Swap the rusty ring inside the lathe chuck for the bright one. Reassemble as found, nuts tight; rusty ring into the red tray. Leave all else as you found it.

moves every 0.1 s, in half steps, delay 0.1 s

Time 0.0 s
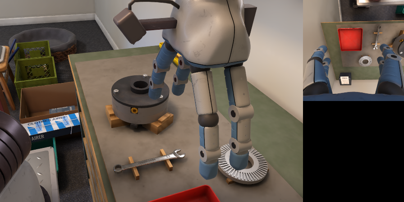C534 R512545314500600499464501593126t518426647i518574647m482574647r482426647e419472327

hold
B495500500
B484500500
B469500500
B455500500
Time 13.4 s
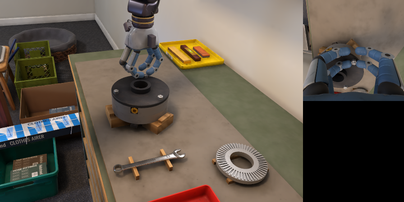C534 R494590426500600500585500552012t518485631i518513631m482514631r482486631e436493360

R517500502500610500500i500501500
R516500498500610500500
R516500496500612500500
R515500494500612500500
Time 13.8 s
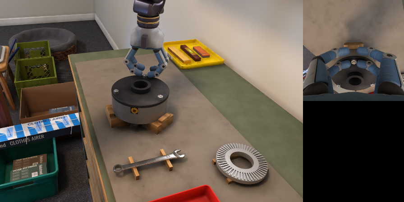C534 R498590426500600500596500472015t518484631i518515631m482515631r482485631e438494361

R514500490500610500500t500504500i500496500m500496500r500504500
R511500487498610500500t500506500i500495500m500495500r500505500
R507500488498586500500i500495500m500495500r500505500
R503500495500540500500t500504500i500495500m500495500r500505500
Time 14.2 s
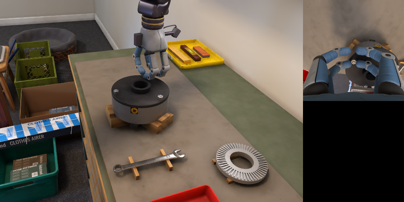C534 R501590424500600500545500411007t518489631i518512631m482512631r482488631e440495360

Rt500503500i500495500m500500499r500500499
Rt500503500i500495500m500500499r500500499
R500502500t500504500i500495500
Rt500500499i500499499m500499499r500501499
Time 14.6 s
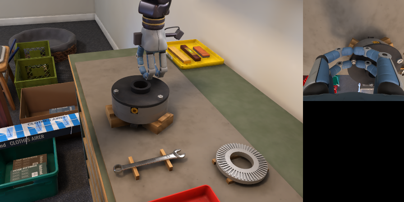C534 R501590424500600500536500407000t518492631i518507631m482512631r482488631e440495360

R499500502500474500500t500501498i500496497m500495498r500505498
R494500510500432500500t500500498i500497497m500496498r500504498
R491500513500402500500t500502498i500496497m500494497r500506497
R486500512502392500500t500501499i500498498m500496498r500504498
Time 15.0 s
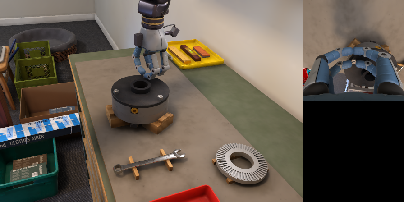C534 R500590425500600500565500424000t518492630i518505630m482512631r482488630e440495360

R485500508502390500500i500498499
R483500506500388500500t500501500
R482500502500388500500
R483500498500390500500
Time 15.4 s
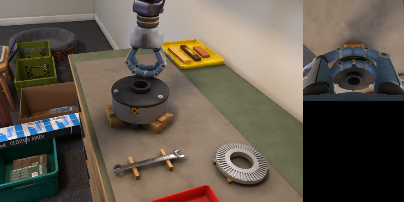C534 R497590426500600500600500498000t518492630i518505630m482513631r482489630e438494361

R485500495500390500500
R486500491500390502500
R488500493500414502500t500500499i500499499m500496499r500503499
R495500497500458500500t500497500i500503500m500499499r500500499
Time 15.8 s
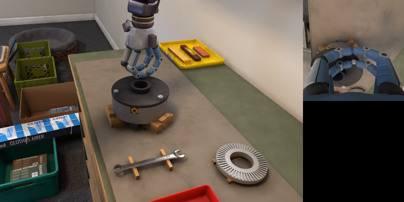C534 R494590425500600500571500571000t518492630i518506630m482513631r482489630e436492360

R500500502500514500500t500494501i500508501m500502500r500497500
R508502506500570500500t500493501i500509501m500503500r500496500
R514500507500602500500m500503500
R516500506500610500500i500504500
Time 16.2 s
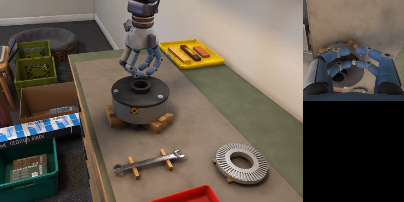C534 R494590426500600500585500552011t518486631i518513631m482514631r482486630e436493360

R517500502500610500500
R516500500498610500500
R516500496500612500500
R515502494500612500500
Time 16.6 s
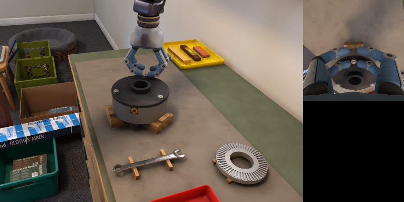C534 R498590426500600500596500472015t518484631i518515631m482516631r482485631e438494361

R514500490500610500500t500505500i500496500m500496500r500504500
R511500487500610500500t500506500i500495500m500495500r500505500
R507498488500586500500t500506500i500495500m500495500r500505500
R503500495498540500500t500504500i500495500m500495500r500505500
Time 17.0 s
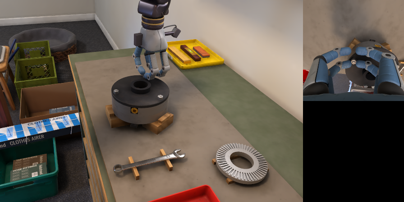C534 R501590424500600501545500411007t518489631i518512631m482512631r482488631e440495360

Rt500503500i500495500m500499500r500500499
Rt500503500i500495500m500500499r500500499
R500502500t500504500i500495500
Rt500500499i500499499m500497499r500503499
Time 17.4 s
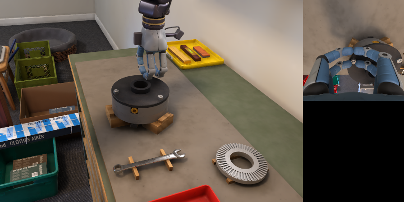C534 R501590424500600500536500407000t518493631i518507631m482512631r482488631e440495360

Rt500500498i500498497m500495498r500504498
Ri500498497
Rt500502498i500496497m500494497r500506497
R499500502502474500500
R494500510502430500500t500501500i500499499m500496498r500504498
R491500513500400500500i500499500
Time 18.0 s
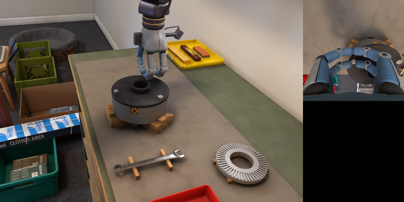C534 R501590424500600500543500410000t518493629i518506629m482512631r482488631e440495360

R486500512500392500500
R486500510502390500500
R483500506502390500500i500498499
R482500502500390500500
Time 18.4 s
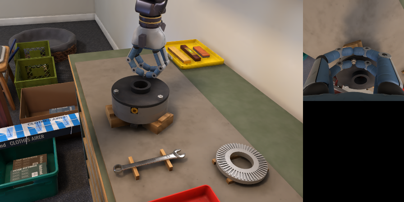C534 R498590426500600500594500467000t518493630i518506630m482512631r482488631e439495361

R483500498500390500500m500495498
R485500495500390500500
R484500494500390500500
R488500493500414500500t500500499i500499499m500496498
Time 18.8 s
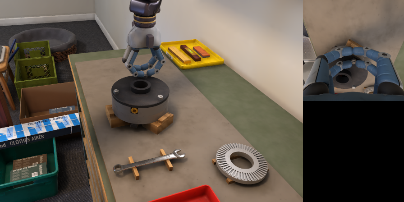C534 R495589426501600500588500548000t518493630i518506630m482512631r482489631e436493360

R495500495500458502500t500497500i500503500m500499499r500500499
R500500502500514502500t500493501i500508501m500502500r500497500
R508502506500570500500t500493501i500509501m500503500r500496500
R512502507500602500500m500503500
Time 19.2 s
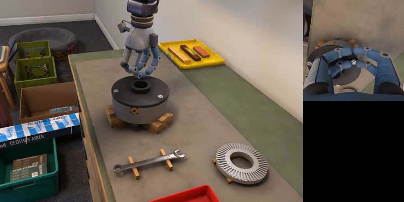C534 R493589425500600500568500573003t518490630i518509630m482513631r482488630e436492359

R516500506500610500500
R517498504498610500500
R518500500498610500500
R518500496500612500500
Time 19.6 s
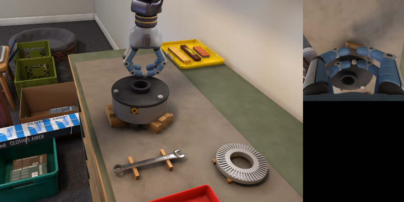C534 R497589426500600500600500503014t518485631i518515631m482515631r482485630e438494361

R515500492500612500500
R512500491500610500500t500505500i500496500m500496500r500503500
R511500487500610500500t500506500i500495500m500495500r500505500
R507500488500586500500i500495500m500495500
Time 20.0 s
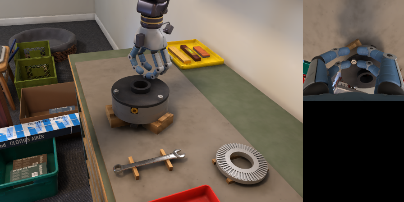C534 R500590425500600500569500427013t518486631i518515631m482515631r482485630e440495360

R503500495500540500500t500504500i500495500m500495500r500505500
Rt500503500i500495500m500499500r500500499
Rt500503500i500495500r500500499
Rt500504500i500495500
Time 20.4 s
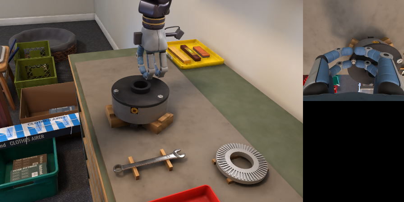C534 R501589424500600501536501407001t518492631i518509631m482512632r482488631e440494359

Rt500500499i500498499m500496498r500504499
R499502502500474498500t500501497i500496496m500493496r500507497
R494500510500432498500t500500498i500498497m500495497r500504498
R491500513500402500500m500495498
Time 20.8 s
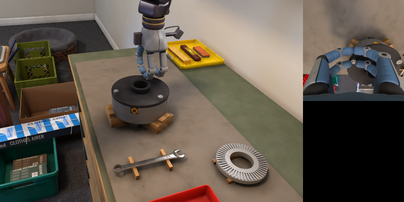C534 R501589424500600501543500410000t518493630i518506631m482512631r482488631e440494360

R486500512500392500500r500504498
R483500508500390500500
R483500506500390500500
R482502502500390500500
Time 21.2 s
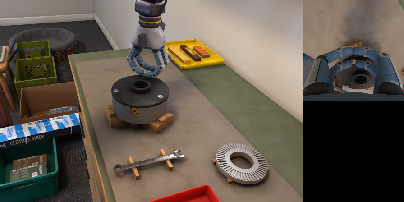C534 R498589426501600500594500467000t518493630i518506630m482512631r482488631e439494361

R483502498500388502500
R482500494500388502500
R484500492502390500500
R488502493502416500500t500499500i500500499m500495498
